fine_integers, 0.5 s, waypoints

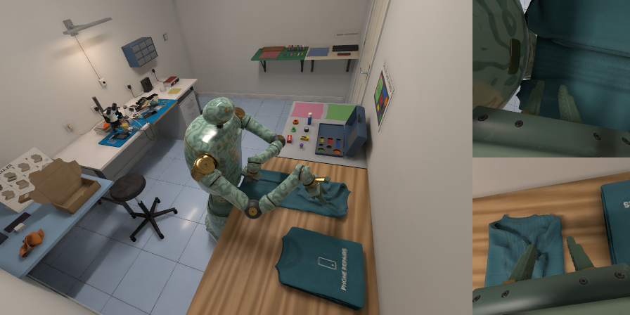R 670 -109 941, 58 8 -81, 12 -99 -1, 52. L 233 -38 868, -29 14 -95, 95 -4 -30, 26. Base. Camera 602 -855 1884, -34 66 -67, 93 34 -14
67020,-10944,94141,-29396,-1684,-9469,5237,23298,-3777,86786,-20565,-19443,1756,2591,0,0,0

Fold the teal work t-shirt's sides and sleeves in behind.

67049,-10921,94139,-29389,-1674,-9473,5237,27091,-1512,88098,-19741,-21683,1447,2891,2,1,-5
